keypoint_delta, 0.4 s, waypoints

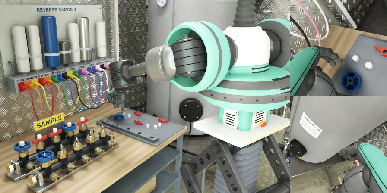R 449 111 1273, 0 100 -1, -13 1 99, 96, tips 15 -12 123, 21 106 124, 4 106 125, -13 107 122, -28 104 102. L -132 528 1347, 0 100 -1, 40 -1 -92, 73, tips 15 -3 125, 24 -90 125, 6 -90 125, -10 -40 66, -22 -39 59. Base. Camera 597, 0 32 95, 100 -1 0

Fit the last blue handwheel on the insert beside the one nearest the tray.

R499499499 L500552502500501496497500504t500500500i500500500m500500500r500500500l500500499 B500500500
